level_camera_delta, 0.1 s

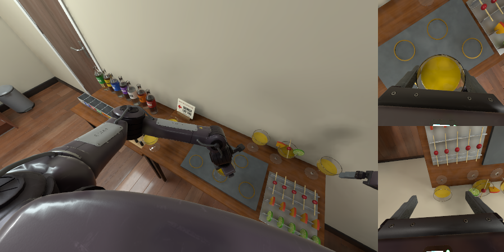R 636 538 119, 18 94 30, -85 0 53, 110. L 179 666 233, 31 94 13, 36 0 -93, 94. Base. Camera 819, 0 81 58, 100 0 0

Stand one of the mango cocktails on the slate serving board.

R500500500500500500500 L501507499500500500493 B500500500
